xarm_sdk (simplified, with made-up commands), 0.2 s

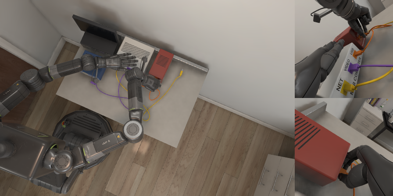R 559 -457 48, 16 1 -99, -6 -100 -2, 10, tips 13 34 124, 24 58 125, 8 60 125, -10 43 56, -22 42 51. L 582 -250 68, 26 -34 -91, -38 83 -42, 29, tips 55 -104 75, 26 -143 97, 4 -153 102, -18 -145 97, -40 -123 85. Base. Camera 271 -523 1363, 14 5 -99, 35 -94 0
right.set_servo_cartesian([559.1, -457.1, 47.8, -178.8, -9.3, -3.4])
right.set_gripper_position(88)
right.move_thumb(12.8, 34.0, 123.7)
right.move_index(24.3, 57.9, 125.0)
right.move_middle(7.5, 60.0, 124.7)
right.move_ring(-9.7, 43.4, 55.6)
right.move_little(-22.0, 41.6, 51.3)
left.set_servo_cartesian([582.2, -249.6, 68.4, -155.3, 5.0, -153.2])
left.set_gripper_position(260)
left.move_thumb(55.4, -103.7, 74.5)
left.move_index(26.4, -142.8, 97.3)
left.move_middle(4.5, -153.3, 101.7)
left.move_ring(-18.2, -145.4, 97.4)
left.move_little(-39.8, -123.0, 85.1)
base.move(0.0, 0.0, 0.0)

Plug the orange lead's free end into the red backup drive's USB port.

right.set_servo_cartesian([560.5, -456.0, 47.9, -178.7, -9.4, -3.3])
right.set_gripper_position(0)
right.move_thumb(23.9, 79.9, 95.3)
right.move_index(18.6, 32.9, 112.5)
right.move_middle(4.4, 36.3, 111.1)
right.move_ring(-9.8, 43.6, 55.4)
right.move_little(-21.5, 41.2, 51.8)
left.set_servo_cartesian([582.3, -249.4, 68.4, -155.3, 5.0, -153.2])
left.set_gripper_position(262)
left.move_thumb(55.4, -103.3, 75.0)
left.move_index(26.3, -142.9, 97.2)
left.move_middle(4.5, -153.8, 101.9)
left.move_ring(-18.4, -145.0, 97.6)
base.move(0.2, 0.0, 0.0)
